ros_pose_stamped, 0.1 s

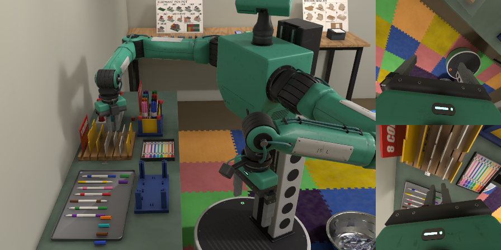R 589 -197 148, 0 0 -100, -99 -14 0, 16. L 436 516 250, 0 0 -100, 0 -100 0, 110. Base. Camera 879 1067 850, -39 -79 -48, -90 44 0
right_pose: {position: {x: 0.5890, y: -0.1966, z: 0.1479}, orientation: {x: 0.755, y: -0.655, z: -0.001, w: 0.002}}
right_gripper: {position: 0.0159}
left_pose: {position: {x: 0.4360, y: 0.5164, z: 0.2499}, orientation: {x: 1.000, y: 0.000, z: -0.001, w: 0.001}}
left_gripper: {position: 0.1100}
base: {forward: 0.0000, left: 0.0000, turn_left: 0.000}

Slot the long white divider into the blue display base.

right_pose: {position: {x: 0.5907, y: -0.2262, z: 0.1357}, orientation: {x: 0.699, y: -0.716, z: -0.001, w: 0.002}}
left_pose: {position: {x: 0.4361, y: 0.5162, z: 0.2500}, orientation: {x: 1.000, y: 0.000, z: 0.000, w: 0.001}}
base: {forward: 0.0000, left: -0.0002, turn_left: 0.000}
